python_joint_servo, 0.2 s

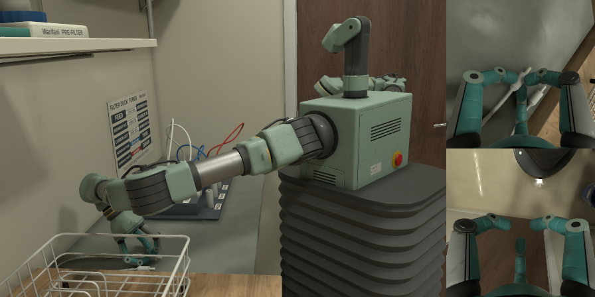R joints 101 68 -90 137 158 -127 100, 274 -311 141, -24 -5 -97, 93 25 -25, 33, tips 0 -24 133, 21 13 133, -21 12 132. L joints 59 77 -71 80 -123 134 167, 300 508 7, -48 -33 -81, -68 -45 58, 13, tips 0 14 130, 14 -6 132, -13 -6 132. Torso joints 370. Base. Camera -537 898 552, 76 -59 -27, -63 -77 -6
right.servo_j([1.769, 1.194, -1.579, 2.385, 2.751, -2.220, 1.751])
right.gripper.move(0.033)
right.move_thumb(0.000, -0.024, 0.133)
right.move_index(0.021, 0.013, 0.133)
right.move_middle(-0.021, 0.012, 0.132)
left.servo_j([1.023, 1.343, -1.245, 1.396, -2.152, 2.339, 2.917])
left.gripper.move(0.013)
left.move_thumb(0.000, 0.014, 0.130)
left.move_index(0.014, -0.006, 0.132)
left.move_middle(-0.013, -0.006, 0.132)
torso.move(0.370)
base.move(0.000, 0.000, 0.000)

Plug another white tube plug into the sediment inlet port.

right.servo_j([1.770, 1.195, -1.579, 2.386, 2.751, -2.220, 1.752])
right.move_thumb(0.000, -0.025, 0.133)
right.move_index(0.021, 0.012, 0.132)
right.move_middle(-0.022, 0.012, 0.132)
left.servo_j([1.042, 1.352, -1.249, 1.411, -2.165, 2.366, 2.909])
left.gripper.move(0.000)
left.move_index(0.010, -0.005, 0.129)
left.move_middle(-0.010, -0.005, 0.130)
